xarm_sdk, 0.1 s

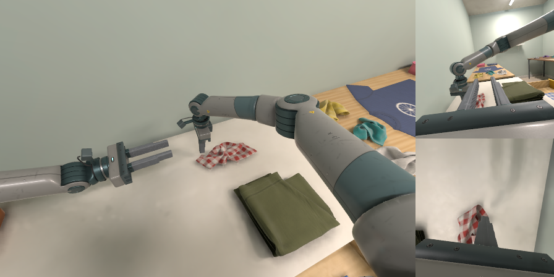R 708 -53 853, 0 0 -100, 99 15 0, 0. L 531 73 1084, 28 -96 0, -96 -28 0, 36. Base. Head -7 46. Camera 136 -8 1531, 69 -9 -72, -12 -99 0
right.set_servo_cartesian([707.9, -52.9, 852.7, -179.8, -0.1, 98.4])
right.set_gripper_position(0)
left.set_servo_cartesian([530.5, 73.1, 1083.7, 28.7, -89.7, 77.5])
left.set_gripper_position(239)
base.move(0.0, 0.0, 0.0)
head.move(-7.1, 46.1)

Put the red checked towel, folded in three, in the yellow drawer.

right.set_servo_cartesian([708.0, -52.9, 853.6, -179.7, -0.1, 98.4])
right.set_gripper_position(100)
left.set_servo_cartesian([530.6, 73.1, 1083.6, 30.0, -89.7, 76.2])
base.move(-0.1, -0.1, 0.0)
